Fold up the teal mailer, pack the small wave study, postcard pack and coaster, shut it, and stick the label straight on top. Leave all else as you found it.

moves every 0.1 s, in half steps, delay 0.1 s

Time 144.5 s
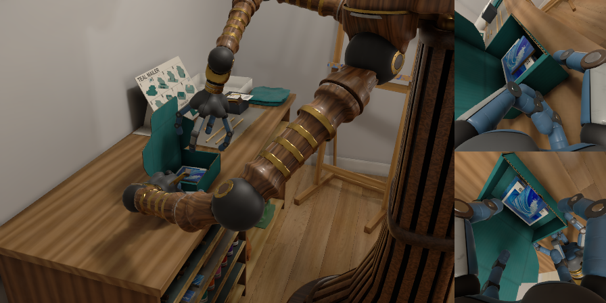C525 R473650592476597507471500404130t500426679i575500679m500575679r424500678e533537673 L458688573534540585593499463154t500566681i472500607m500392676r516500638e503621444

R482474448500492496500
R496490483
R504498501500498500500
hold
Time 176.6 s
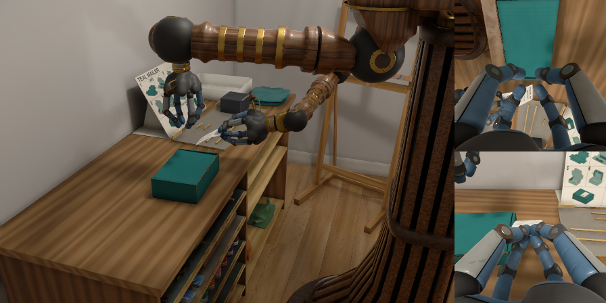C525 R492663634409527531541568561000t500491679i510500679m500510678r490500677e612623700 L460642610502600499412501453030t500525679i524500679m500475679r475500679e468551508

R453504400501496503500e431562430
R452504402e434556427
R452502404501496503500e436552423
R451502401e440548418
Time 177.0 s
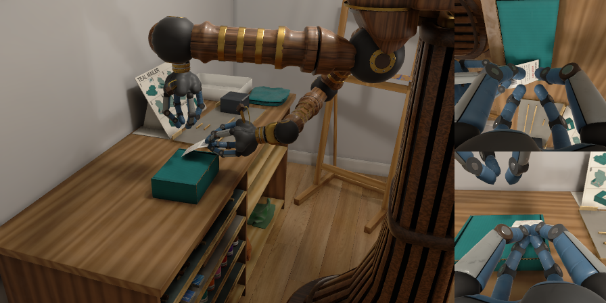C525 R481664613408526530539568562000t500491679i510500679m500510678r490500677e597637684 L460642610502600499412501453030t500525679i524500679m500475679r475500679e468551508

R455502407500498504500e447542421
R473500442e470522452
R493498480m503466474r533495475e492504488
Re500496506
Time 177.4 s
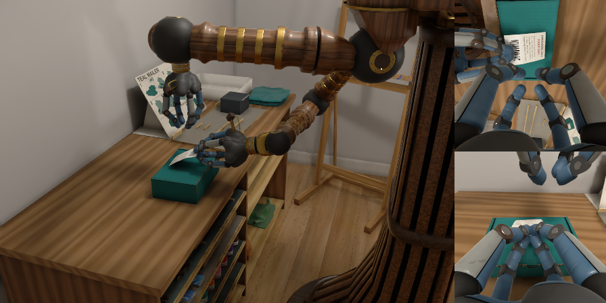C525 R473665597408524530538569562000t500491679i510500679m500510678r490500677e586646668 L460642609502600499412502453030t500525679i524500679m500475679r475500679e468551508

hold
R502498501500498500500
hold
R500506500 L497520492i499500499m500502499r501500499
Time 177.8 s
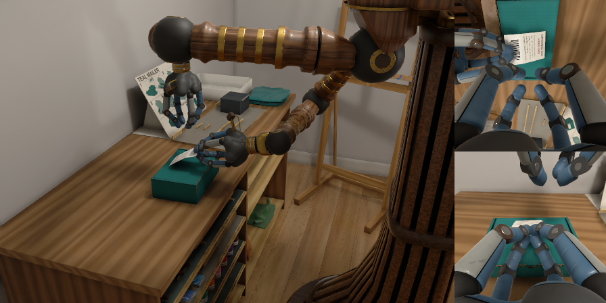C525 R473665597407524528537569562000t500491679i510500679m500510678r490500677e586645669 L460642610502600499412501453030t500525679i524500679m500475679r475500679e468551508

R495518502501504503500 L489556483500500496500t500494497i490500495m500511495r511500495
R494524504499506497500 L483584476498500493500t500499500i498500500m500503500r502500500e499556497
R497522503496504488500 L480592473498500493500t500496498i494500497m500507497r507500497e500558500
R501516503495502481500 L483586476498500493500t500488494i483500490m500517490r517500490e503558499
